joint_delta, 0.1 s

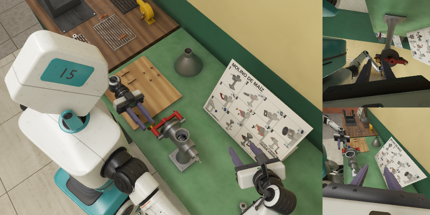R joints -29 71 76 97 -60 104 -41, 341 -468 1156, 49 59 -64, 77 -64 0, 60. L joints 51 42 -82 117 -30 31 100, 270 -97 1001, -26 -97 -1, 93 -24 -27, 36. Torso joints 363. Base. Camera -42 -536 2096, 33 36 -88, 62 -78 -9

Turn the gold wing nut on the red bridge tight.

L524511494531508479536499 B500500500
